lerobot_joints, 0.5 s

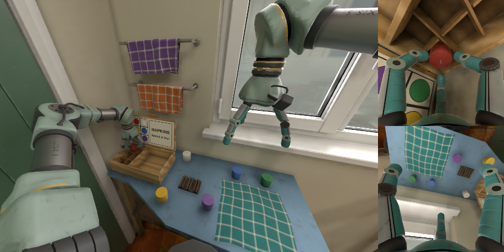R joints 128 -3 -94 64 -97 126 115, 446 82 368, 0 0 -100, 0 100 0, 142, tips 0 -82 147, 71 41 147, -71 41 147. L joints -45 111 18 67 -94 73 148, 435 702 74, 11 18 -98, -99 1 -11, 55, tips 0 35 146, 31 -16 146, -32 -18 146. Torso joints 266. Base. Head 34 28. Camera 101 55 550, 73 49 -47, 56 -83 0
{"right_j1.pos": 128.4, "right_j2.pos": -3.2, "right_j3.pos": -93.8, "right_j4.pos": 64.1, "right_j5.pos": -97.1, "right_j6.pos": 126.0, "right_j7.pos": 115.4, "right_grip.pos": 100, "right_thumb_x.pos": 0.0, "right_thumb_y.pos": -81.8, "right_thumb_z.pos": 146.7, "right_index_x.pos": 70.7, "right_index_y.pos": 40.8, "right_index_z.pos": 146.7, "right_middle_x.pos": -70.7, "right_middle_y.pos": 40.8, "right_middle_z.pos": 146.7, "left_j1.pos": -44.7, "left_j2.pos": 110.6, "left_j3.pos": 17.9, "left_j4.pos": 67.3, "left_j5.pos": -94.1, "left_j6.pos": 72.7, "left_j7.pos": 147.7, "left_grip.pos": 39, "left_thumb_x.pos": 0.0, "left_thumb_y.pos": 35.4, "left_thumb_z.pos": 145.9, "left_index_x.pos": 30.6, "left_index_y.pos": -16.4, "left_index_z.pos": 146.3, "left_middle_x.pos": -32.0, "left_middle_y.pos": -18.1, "left_middle_z.pos": 146.3, "t1.pos": 265.9, "forward.pos": 0.0, "left.pos": 0.0, "turn_left.pos": 0.0, "pan.pos": 34.0, "tilt.pos": 27.8}

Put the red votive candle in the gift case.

{"right_j1.pos": 128.3, "right_j2.pos": -3.1, "right_j3.pos": -93.8, "right_j4.pos": 64.3, "right_j5.pos": -97.1, "right_j6.pos": 125.9, "right_j7.pos": 115.6, "right_grip.pos": 100, "right_thumb_x.pos": 0.0, "right_thumb_y.pos": -81.8, "right_thumb_z.pos": 146.7, "right_index_x.pos": 70.7, "right_index_y.pos": 40.8, "right_index_z.pos": 146.8, "right_middle_x.pos": -70.7, "right_middle_y.pos": 40.8, "right_middle_z.pos": 146.8, "left_j1.pos": -34.8, "left_j2.pos": 109.6, "left_j3.pos": 15.2, "left_j4.pos": 75.5, "left_j5.pos": -101.2, "left_j6.pos": 78.9, "left_j7.pos": 152.2, "left_grip.pos": 41, "left_thumb_x.pos": 0.0, "left_thumb_y.pos": 37.5, "left_thumb_z.pos": 146.0, "left_index_x.pos": 31.6, "left_index_y.pos": -17.9, "left_index_z.pos": 146.3, "left_middle_x.pos": -32.9, "left_middle_y.pos": -18.5, "left_middle_z.pos": 146.4, "t1.pos": 266.5, "forward.pos": 0.1, "left.pos": 0.1, "turn_left.pos": 0.0, "pan.pos": 34.0, "tilt.pos": 27.8}
